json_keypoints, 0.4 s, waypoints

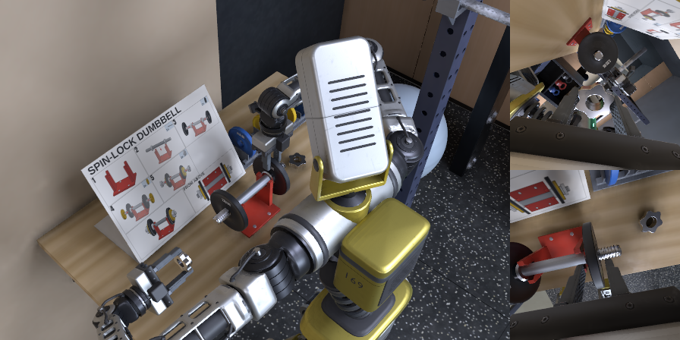R 344 -110 152, 0 -1 -100, 4 -100 1, 33. L 291 257 124, 4 -100 0, 56 2 83, 51. Base. Camera -318 631 1228, 47 -48 -75, -71 -70 0
{"right": {"points": [343.7, -109.6, 272.4, 342.9, -84.0, 152.2, 344.9, -136.9, 152.6]}, "left": {"points": [286.6, 376.5, 124.0, 310.9, 257.3, 153.2, 271.5, 255.9, 94.5]}, "base": [0.0, 0.0, 0.000]}

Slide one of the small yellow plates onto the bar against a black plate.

{"right": {"points": [379.2, -139.9, 307.8, 359.4, -79.8, 187.4, 400.0, -201.3, 188.1]}, "left": {"points": [286.5, 376.5, 124.5, 308.1, 257.2, 149.7, 274.3, 255.9, 99.3]}}
